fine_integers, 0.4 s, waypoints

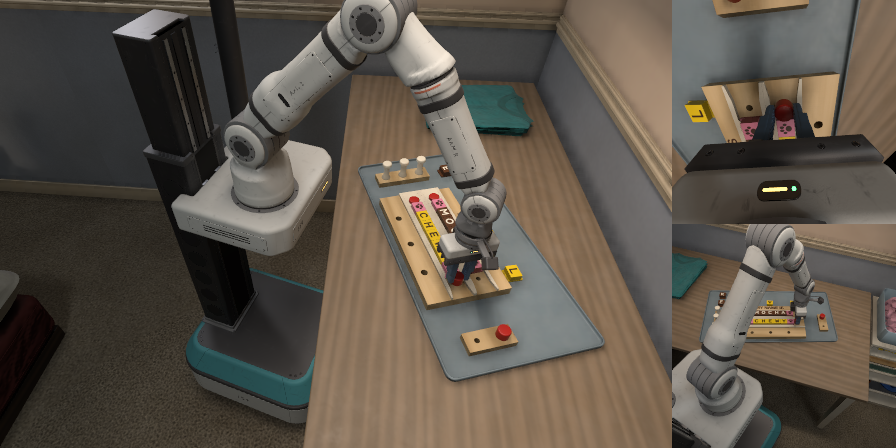R 553 -49 56, -1 0 -100, -83 -56 1, 26. Base. Camera 512 -708 826, -25 66 -71, 93 36 1
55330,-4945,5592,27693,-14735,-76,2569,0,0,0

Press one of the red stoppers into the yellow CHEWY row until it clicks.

55392,-4944,5042,27732,-14749,39,4068,18,-1,2
